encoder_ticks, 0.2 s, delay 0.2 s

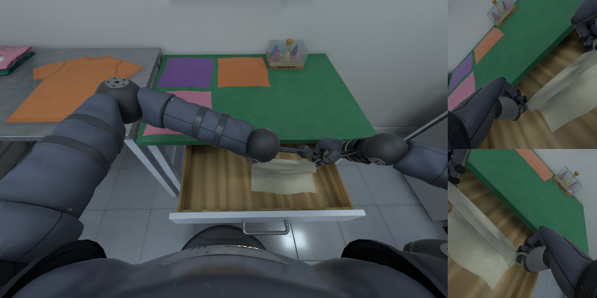R joints 37 87 -62 130 50 -48 45, 399 -328 744, -11 -1 -99, 98 18 -11, 0, tips 14 40 124, 21 50 125, 3 50 126, -12 47 122, -28 49 109. L joints 82 2 -101 109 49 -87 103, 395 -112 767, -11 0 -99, -98 15 11, 0, tips 15 -47 122, 23 -53 127, 5 -42 123, -13 -47 121, -28 -49 110. Torso joints 568. Base. Head 0 57. Camera 120 0 1266, 54 0 -84, 0 -100 0
2473,3040,1341,3522,2620,1499,2563,0,14,40,124,21,50,125,3,50,126,-12,47,122,-28,49,109,2986,2067,894,3287,2602,1058,3225,0,15,-47,122,23,-53,127,5,-42,123,-13,-47,121,-28,-49,110,568,0,0,2048,2047,2701

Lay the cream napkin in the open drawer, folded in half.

2446,3012,1326,3494,2516,1546,2614,0,21,79,101,18,25,113,5,37,119,-12,48,122,-28,50,109,2970,2061,853,3266,2528,1072,3239,0,21,-80,101,18,-25,113,6,-35,119,-13,-47,121,-27,-49,109,568,0,0,2048,2047,2701
